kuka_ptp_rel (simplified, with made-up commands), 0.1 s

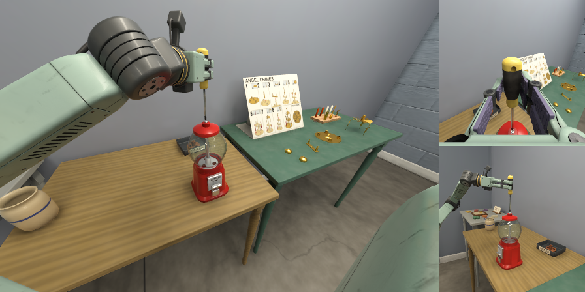R joints -49 108 41 123 103 54 -50, 633 -259 479, 66 -74 -12, -75 -66 -2, 31. Torso joints 619. Base. Camera 230 -49 522, 70 -46 -55, -55 -83 0

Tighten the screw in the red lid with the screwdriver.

PTP_REL {A1 1.36, A2 0.40, A3 -0.07, A4 0.75, A5 2.68, A6 3.66, A7 -3.22}
GRIP(18.8)
SET_torso({t1 2.0})
